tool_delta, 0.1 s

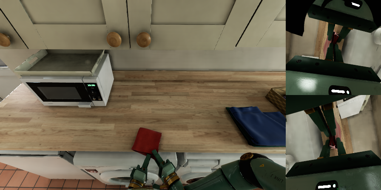R 61 661 212, -48 17 86, -1 -98 19, 21. L 27 658 192, 39 18 90, 0 98 -20, 4. Base. Head 0 46. Camera 1583, 0 72 70, 100 0 0

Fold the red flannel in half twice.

R500500500500500500499 L500500500500500500496 B500500500
